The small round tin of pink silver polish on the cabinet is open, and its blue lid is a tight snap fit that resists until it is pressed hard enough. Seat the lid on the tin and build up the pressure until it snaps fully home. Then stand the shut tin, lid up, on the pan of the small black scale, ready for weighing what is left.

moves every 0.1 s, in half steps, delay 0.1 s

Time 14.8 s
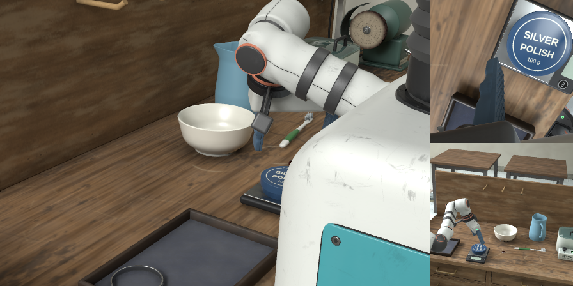C522 R521591482496593536599500511096e571565421

R501470492
R499486496
hold
hold
hold
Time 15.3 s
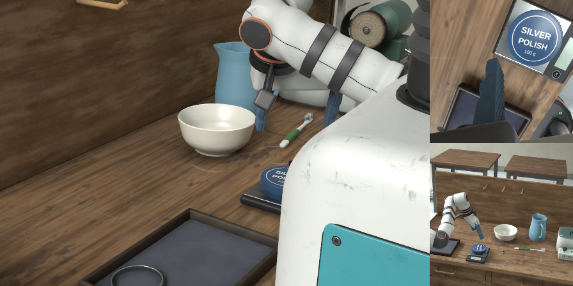C522 R521587481496593535599500512096e572562421

hold
hold
R498500499
hold
R499500497
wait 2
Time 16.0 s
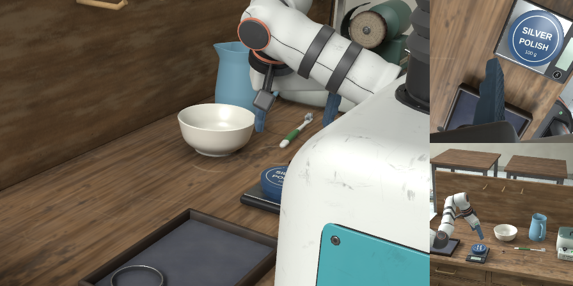C522 R521588481496594535599500512096e571563421

hold
hold
hold
hold
hold
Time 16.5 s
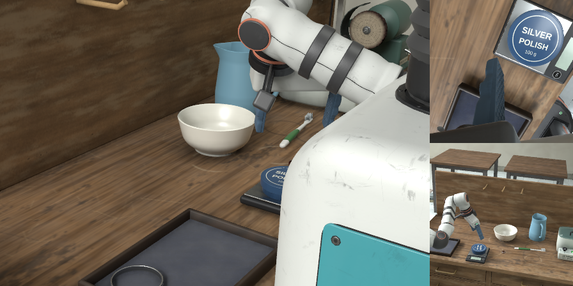C522 R521587481496594535599500512096e571563421

hold
hold
hold
hold
hold
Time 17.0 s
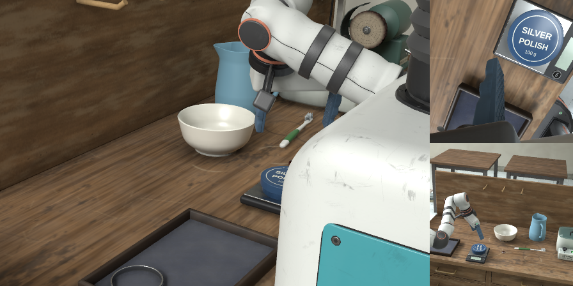C522 R521587481496594535599500512096e571563421

done
